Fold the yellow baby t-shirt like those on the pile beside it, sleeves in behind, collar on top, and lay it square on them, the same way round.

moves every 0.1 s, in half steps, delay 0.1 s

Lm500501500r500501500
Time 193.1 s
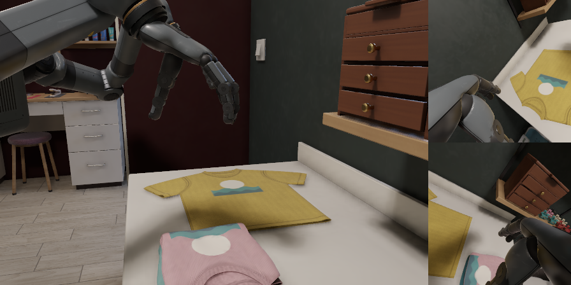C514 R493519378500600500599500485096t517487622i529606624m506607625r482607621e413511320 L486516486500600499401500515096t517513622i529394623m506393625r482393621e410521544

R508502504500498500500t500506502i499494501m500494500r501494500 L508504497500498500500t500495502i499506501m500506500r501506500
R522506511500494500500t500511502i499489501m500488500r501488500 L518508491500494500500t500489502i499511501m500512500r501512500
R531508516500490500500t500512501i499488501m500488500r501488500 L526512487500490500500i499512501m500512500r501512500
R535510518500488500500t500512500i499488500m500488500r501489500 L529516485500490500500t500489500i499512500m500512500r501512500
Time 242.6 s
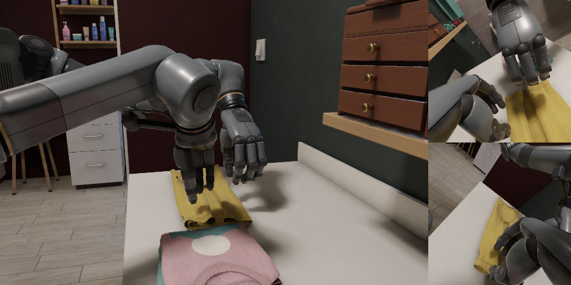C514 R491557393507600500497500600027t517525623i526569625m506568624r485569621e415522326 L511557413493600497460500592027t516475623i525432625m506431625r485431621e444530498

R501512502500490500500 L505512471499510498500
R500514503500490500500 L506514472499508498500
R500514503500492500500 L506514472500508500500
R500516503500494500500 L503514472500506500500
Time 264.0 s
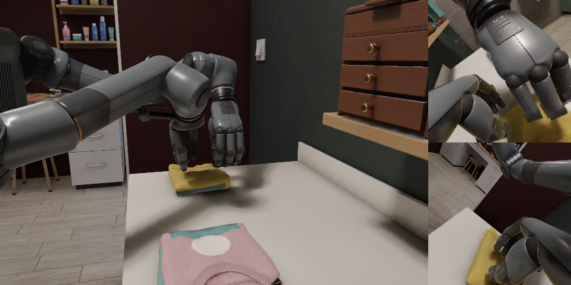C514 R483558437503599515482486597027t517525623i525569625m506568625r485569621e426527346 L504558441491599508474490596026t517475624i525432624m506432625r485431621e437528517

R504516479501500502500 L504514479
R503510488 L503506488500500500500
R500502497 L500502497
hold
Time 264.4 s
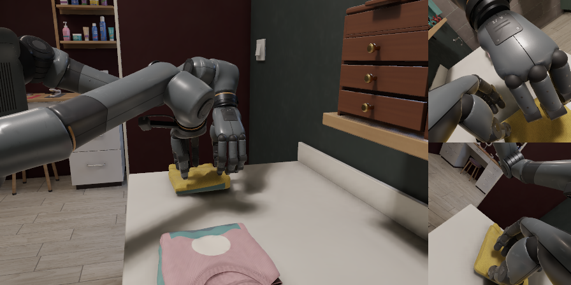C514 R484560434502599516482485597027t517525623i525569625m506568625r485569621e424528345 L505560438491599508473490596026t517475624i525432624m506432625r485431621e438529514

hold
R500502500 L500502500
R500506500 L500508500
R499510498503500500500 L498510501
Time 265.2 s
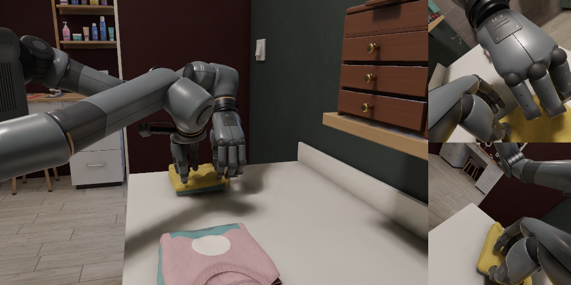C514 R483563434502598517482484597027t517525623i525569625m506568625r485569621e424529345 L504563438491599510473488596026t517475624i525432624m506432625r485431621e437529514

R500518500 L498518501
R499518498 L499520498
R499518498 L499520498501500502500
R500518500 L500518500
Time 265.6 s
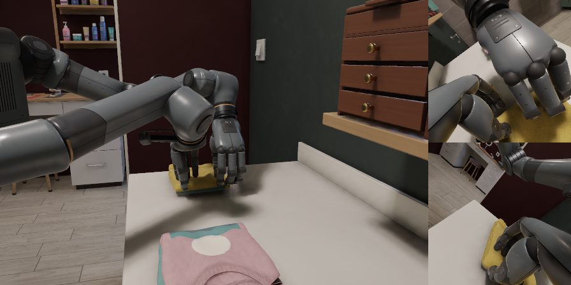C514 R483567434502599517482484597027t517525623i525569625m506568625r485569621e423531345 L504567438491599510474488596026t517475624i525432624m506432625r485431621e437531514

R500516500 L501516502
R500514500 L498514501
R500512500 L498512501t499501500
R500510500 L500510500
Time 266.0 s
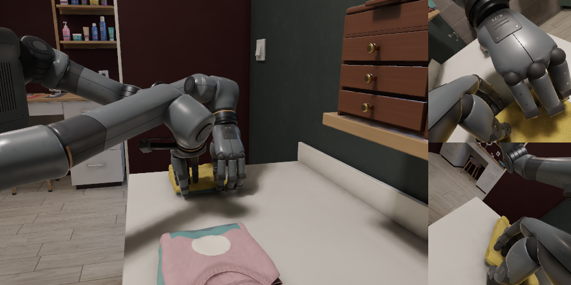C514 R483571434502599517482484597027t517525623i525569625m506568625r485569621e422532345 L504571438491599510474488596026t517475624i525432624m506432625r485431621e436532514

R500508500 L500510500
R500506500 L500510500
hold
Rm500501499
hold
Rm500501500
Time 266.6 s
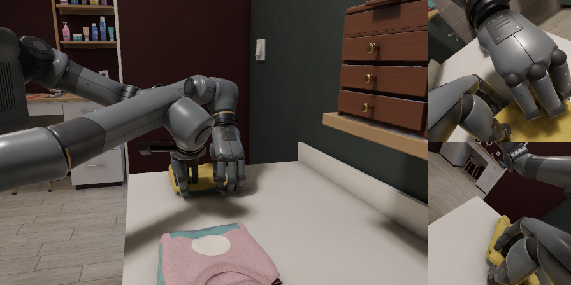C514 R483571434503598517482483597027t517525623i525569625m506569624r485569621e422533345 L504571438491599510474487596027t516475624i525432624m506432625r485431621e436532513

Rt500501500i500499500m500501501r500498500 Lt500499500m500502500r500501500
R500504503t500505500i500496500m500497501r500494500 L501508504t500495500i500504500m500505500r500505500
R499506506 L499508506m500505500
R499506506t500504500i500495500m500496500r501494500 L499508508i500504500m500506500r500505500
R499506506t500504500i500495500m500496500r501494500 L499508508t500495500i500504500m500506500r500505500
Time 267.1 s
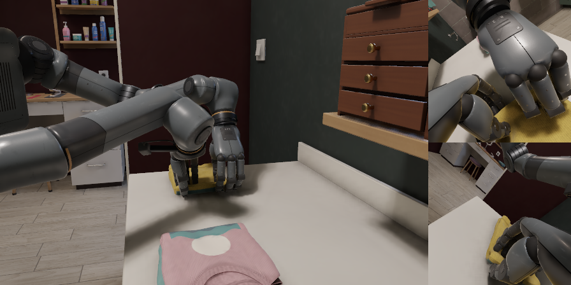C514 R483571435503598517482483597019t517529623i525565625m506565624r486563621e422533346 L504571439491599510474487596019t517472624i525435625m506437625r486436621e436532514

R499506506i500495500m500496500r501494500 L499510508t500496500i500504500m500506500r500505500
R499506506t500504500i500495500m500496501r501494499 L499510508t500496500i500505500m500506499r500505500
R499506506t500504500i500495500m500496501r501494499 Lt500496500i500505500m500507499r500505500
Rt500505500i500495500m500496501r501494500 L499510506t500496500i499505500m500507499r500505500
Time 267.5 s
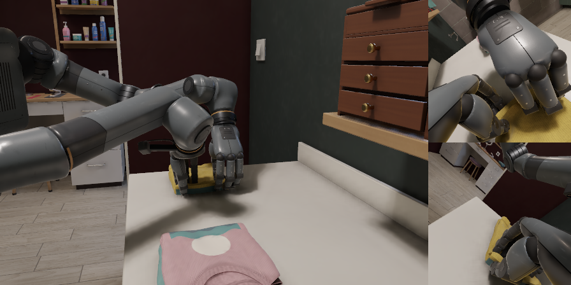C514 R483571436503598518482483597012t517532624i525560625m506560624r487557621e422533346 L504571440491599510474488596011t517468624i525439625m506441625r486442621e435532515

R501508502t500506500i499494500m500495500r500495500 L499510506500500500500t500499500i499506500m500507499r501506500
Rt500507500i499494500m500495500r501494500 Lt500500499i499507500m500502499r501506500
Rt501502499i499493499m500494499r501494499 Li499508499r501506500
Ri499491499m500499500 Li499509498
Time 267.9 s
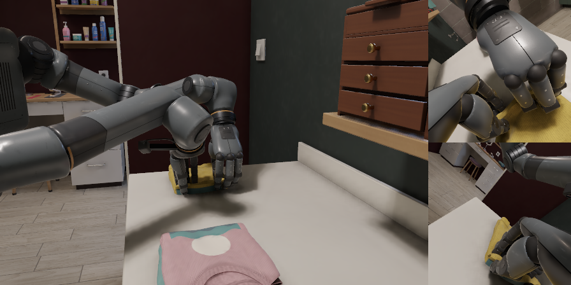C514 R483571437503598518482483597007t516533625i524556626m506557625r487552622e423533347 L503571440492599510474488596009t517469623i524444626m506443626r487449621e435532515

Rt502517495i499491496m500496498 Lt501489497i499509496m500506497
Rt504533488i499483492m500492496 Lt503474490i499517492m500511495
Rt507546478i498476487m500488494 Lt505461481i498523487m500514493
Rt508545476i498474487 Lt505460480i498524487m500513493
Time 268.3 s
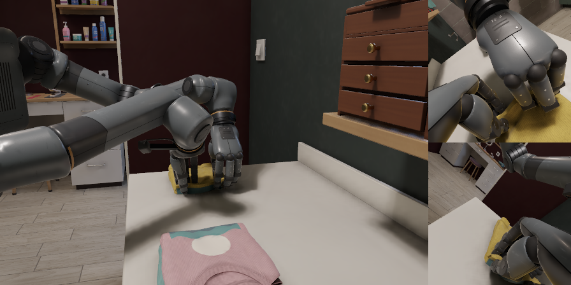C514 R483571437503598518482483597003t515535624i524554625m506556625r487550622e423533347 L503571440492599510474488596003t517466622i524447625m506446624r487452621e435532515

Rm500487493r501492496 Lr500501500
Li498525487m500513493
Ri498473486 Lt506462480i498526487m500514493
Li498527487
Lt506462480m500515493
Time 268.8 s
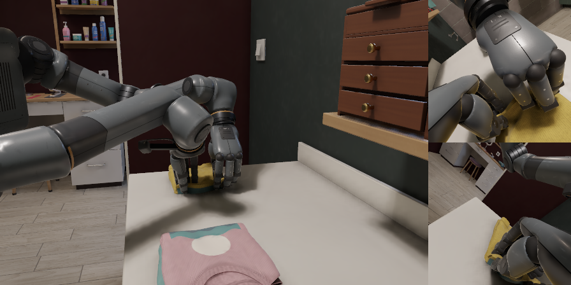C514 R483571437503598518482483597003t515536624i524555626m506556625r487549621e423533347 L503571440491599510474488596002t517464623i524446625m506446625r487453621e435532515

Lt506461479i498528486
Li498528486
R502506499 L502504503m500516492
R502498499 L502498503498500501500t506460479i498528486
R499492498496500501500 L502492503
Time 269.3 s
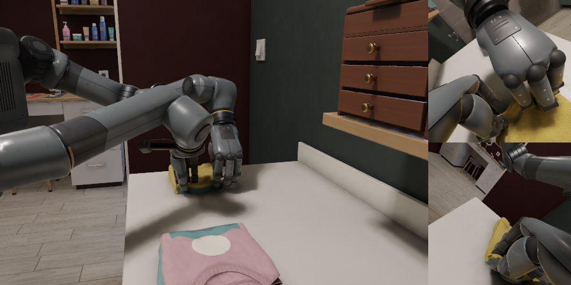C514 R483571437503598517482483597003t515536624i524555626m506556625r487549621e423533347 L503571440491599510474488596001t517465623i524447626m506447625r487453621e435532515

R499486498 L501486502497500500500i498529486
R499480498497502500500 L501480502i498529485m500516492
R499476498497502500500t508544476 L498478501499500498500t506459478
R499476498496500498500 L500474500497500500500
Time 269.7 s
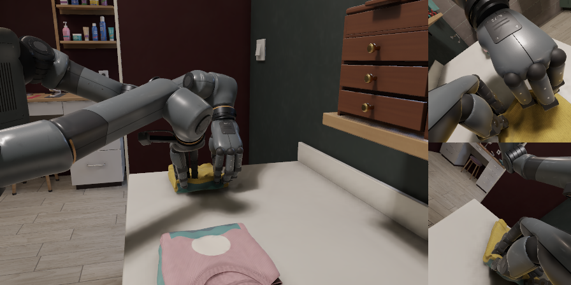C514 R483567436503599515483486597003t515536624i524555626m506556625r487549621e424531346 L503567440492599508473490596001t517465623i524448626m506447626r487453621e435531516

R498474501496500498500m500486493 L500474500496500498500i498529485m500516491
R498472501494500499500 L500472500496500498500
R499470498494500499500 L499468498494500499500
R499466496494500499500 L499464496493500498500
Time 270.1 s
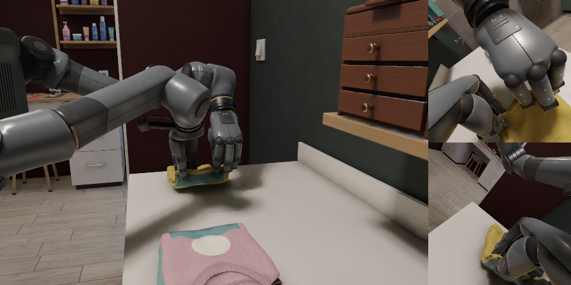C514 R482562436504599511482490598003t515536624i524555626m506556625r487549621e425529346 L503562440492600506473493596001t517465623i524447626m506447626r487453621e435530517

R498462494493500501500 L499464493493500498500
R497460492492500499500 L498462491492500499500
R498460491492502499500 L498460491490500497500
R497460490492502499500e509468493 L498460491490498497500
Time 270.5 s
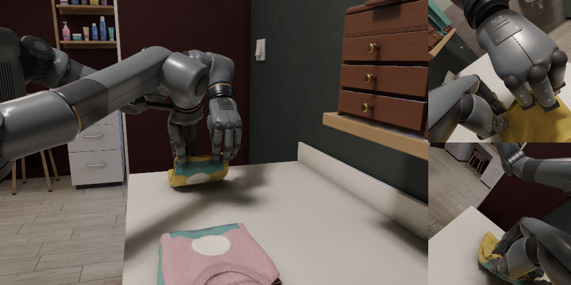C514 R482553435504600506482495598003t515536624i524555626m506556625r487548621e427524346 L503553438494600500473499596001t517465623i524447626m506447626r487453621e435529518

R497458490492500499500 L498458488490498497500
R498458488492500499500 L499458486490500497500
R497460487493500498500 L499458486490500497500
R499462486493500498500i498473486 L499462486492500496500e504490502
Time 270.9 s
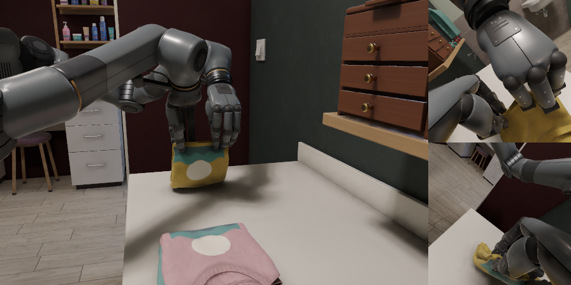C514 R482544432505600500483501599002t515536624i524554626m506556625r487548621e429517345 L503544435496600492472506596001t517465623i524447626m506447626r487453621e436528518

R498462484492500499500 L499462486492500496500e504490502
R498462484492500499500 L499464486490500497500
R498466484493500498500 L499466483490500497500
R499468483494502499500 L499468483493500498500
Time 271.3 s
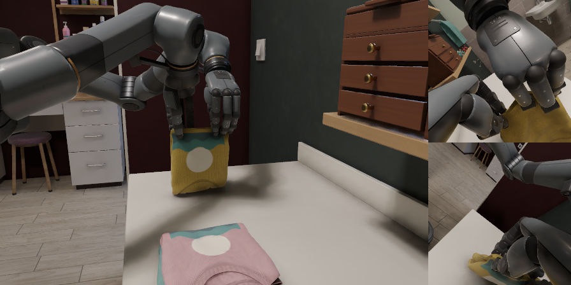C514 R481536429507600494483507598002t515536624i524554626m506556625r487548621e430512344 L502536432498599485472513595001t517464623i524447626m506447626r487453621e437526518

R499470483494502499500 L499470483493500498500
R499472483494500499500 L499472483493500498500
R498476484494500499500 L499476483494498499500
R499478486 L499478486494498499500
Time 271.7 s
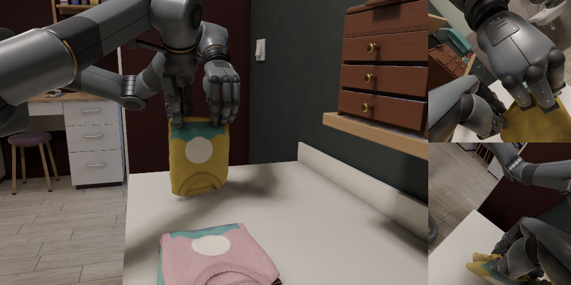C514 R481530425507599490484511598002t515536624i524554626m506556625r487548621e430508343 L502529428499598481472518594001t517464623i524447626m506447626r487453621e438525516

R499478486497500500500 L499480486496500498500
R499480486496500498500 L500482487496500498500
R498484488 L500484487496500498500
R500486490497500500500 L500484490496500498500
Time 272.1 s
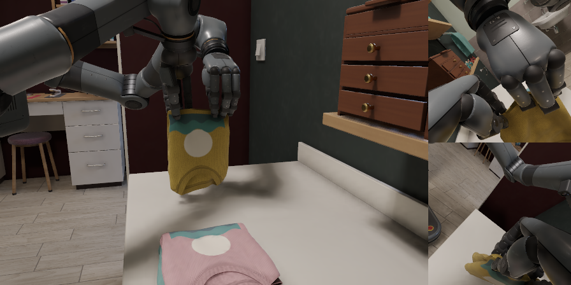C514 R481525422508599487484514598002t515536624i524554626m506556625r487548621e430506342 L502525424500597477472522593001t517464623i524447626m506447626r487453621e439525515

R498486488496500501500 L500486490496500498500
R498488491 L501490492
hold
hold
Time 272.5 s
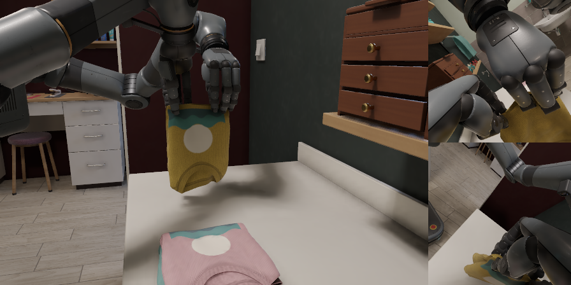C514 R481523420508599486484516597002t515536624i524554626m506556625r487548621e430504341 L502523422501597475472524593001t517464623i524447626m506447626r487453621e440524513

hold
hold
hold
hold
